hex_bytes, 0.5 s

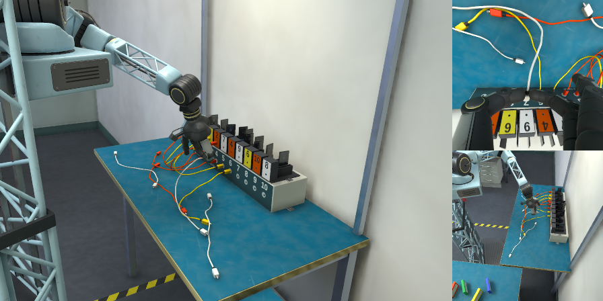R -61 531 1268, 23 95 23, -52 -8 85, 6, tips 0 -16 158, 30 95 176, 0 13 161, -30 95 177. Camera 1493, 1 37 93, 100 -4 0

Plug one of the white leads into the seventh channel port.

6FB7E5CD75A059286CFFF800800800800800800800800800800800800
